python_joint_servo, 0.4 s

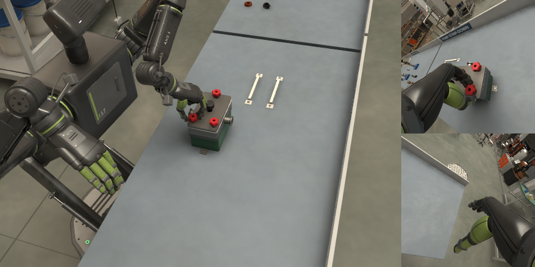R joints 138 69 -83 102 -83 106 -146, 378 -356 355, 0 0 -100, 100 0 0, 96, tips 15 -12 123, 21 106 124, 4 106 125, -13 107 122, -28 104 102. L joints 143 10 -119 124 107 -84 142, 356 83 137, 0 2 -100, -68 -74 -2, 26, tips 15 -24 124, 24 -65 125, 6 -65 125, -10 -40 66, -22 -40 59. Torso joints 283. Base. Camera 915 -759 1092, -38 59 -72, 88 48 -7
right.servo_j([2.406, 1.208, -1.456, 1.775, -1.442, 1.843, -2.553])
right.gripper.move(0.096)
right.move_thumb(0.015, -0.012, 0.123)
right.move_index(0.021, 0.106, 0.124)
right.move_middle(0.004, 0.106, 0.125)
right.move_ring(-0.013, 0.107, 0.122)
right.move_little(-0.028, 0.104, 0.102)
left.servo_j([2.503, 0.181, -2.077, 2.163, 1.862, -1.459, 2.483])
left.gripper.move(0.026)
left.move_thumb(0.015, -0.024, 0.124)
left.move_index(0.024, -0.065, 0.125)
left.move_middle(0.006, -0.065, 0.125)
left.move_ring(-0.010, -0.040, 0.066)
left.move_little(-0.022, -0.040, 0.059)
torso.move(0.283)
base.move(0.000, 0.000, 0.000)

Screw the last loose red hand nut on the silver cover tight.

left.servo_j([2.501, 0.208, -2.070, 2.196, 1.811, -1.436, 2.432])
left.gripper.move(0.008)
left.move_thumb(0.017, -0.049, 0.117)
left.move_index(0.022, -0.053, 0.121)
left.move_middle(0.005, -0.050, 0.120)
left.move_ring(-0.010, -0.040, 0.060)
left.move_little(-0.021, -0.041, 0.056)
